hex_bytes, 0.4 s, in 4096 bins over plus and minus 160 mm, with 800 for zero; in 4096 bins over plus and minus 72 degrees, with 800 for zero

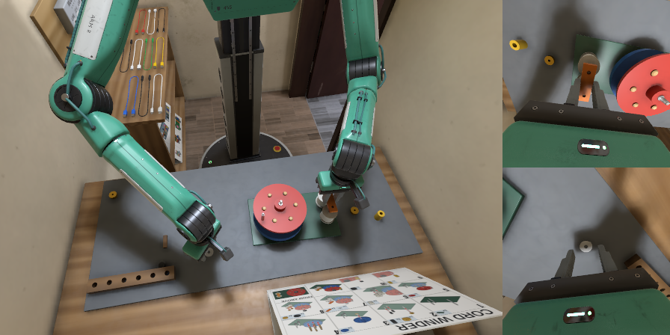R -127 804 249, 0 100 0, -49 0 -87, 47. L 237 725 376, 0 100 0, -99 0 -11, 23. Base. Camera 851, 0 83 56, 100 0 0

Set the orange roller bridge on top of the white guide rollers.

8008008008008008009397FD7FC882800800800FFF800800800
